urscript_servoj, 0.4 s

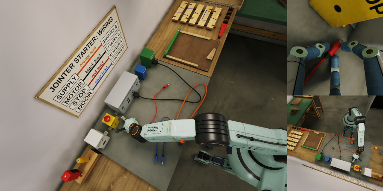R joints -22 54 74 105 -27 -20, 715 191 22, 66 -17 -73, 14 -93 34, 25, tips 0 -20 147, 18 11 146, -18 11 147. Torso joints 281. Base. Camera 416 275 908, 29 -31 -91, -87 -48 -11
servoj([-0.3839, 0.9485, 1.2838, 1.8302, -0.4671, -0.3492])
rq_move(210)
set_thumb([0.000, -0.020, 0.147])
set_index([0.018, 0.011, 0.146])
set_middle([-0.018, 0.011, 0.147])
set_torso([0.281])
set_base([0.000, 0.000, 0.0000])

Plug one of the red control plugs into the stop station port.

servoj([-0.3799, 0.9614, 1.2705, 1.8266, -0.4638, -0.3481])
set_thumb([0.000, -0.021, 0.146])
set_index([0.017, 0.011, 0.147])
